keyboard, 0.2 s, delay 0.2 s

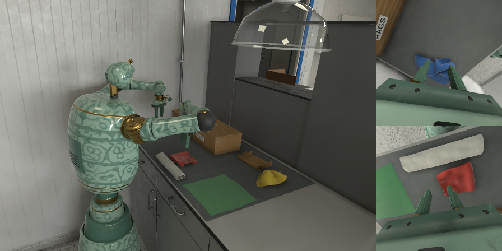R 10 602 1342, -1 100 -1, -48 0 88, 39. L -179 595 1798, 1 100 0, -57 1 -82, 46. Base. Camera 1644, 2 34 94, 100 -5 0

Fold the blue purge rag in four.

L> a5 f10 s3 q7 x5
